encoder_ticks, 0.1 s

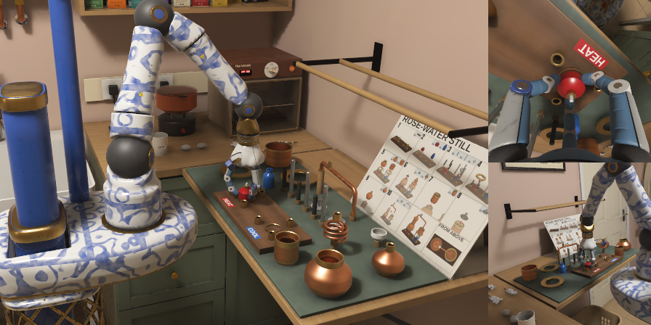R joints -62 21 -60 132 31 40 -118, 386 56 54, 2 2 -100, -14 99 2, 38, tips 0 -24 146, 25 15 146, -24 14 146. Torso joints 540. Base. Camera -116 -1215 708, 33 86 -38, 94 -35 3
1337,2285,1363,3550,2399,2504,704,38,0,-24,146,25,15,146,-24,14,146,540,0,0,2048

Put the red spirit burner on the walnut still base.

1351,2292,1377,3553,2412,2495,691,24,0,-12,141,9,6,139,-9,5,140,541,0,0,2048
